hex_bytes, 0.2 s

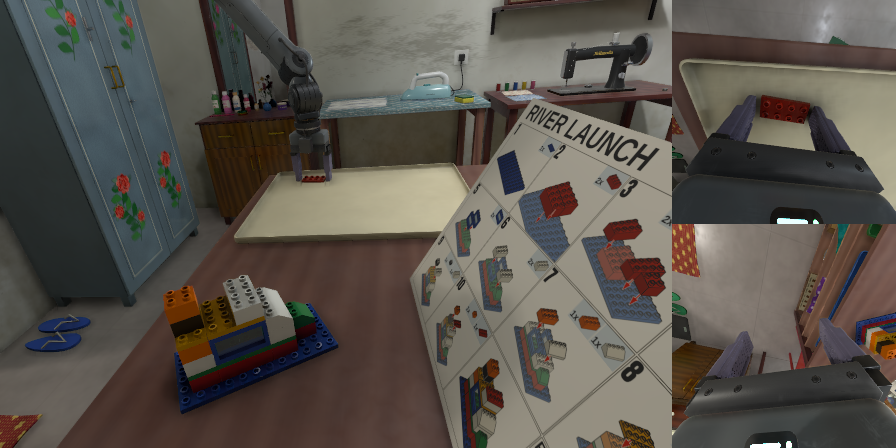R -483 139 383, 0 100 0, 94 0 35, 94. L -91 333 973, -1 100 0, 97 1 -22, 75. Base. Camera 351, -4 45 89, 100 9 0

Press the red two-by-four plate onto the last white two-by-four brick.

8008008008008008000008017FE804800800800749800800800
